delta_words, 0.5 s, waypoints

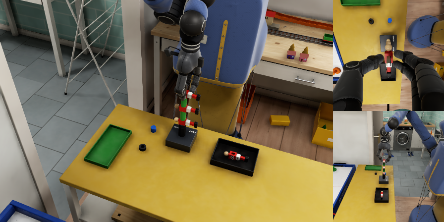R 80 786 982, -2 100 1, 46 0 89, 24, tips 0 -23 177, 15 23 178, -15 24 178. Camera 1042, 1 67 74, 100 -2 0

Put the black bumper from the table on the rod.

R up 26 open 13t500493500i500506500m500505500
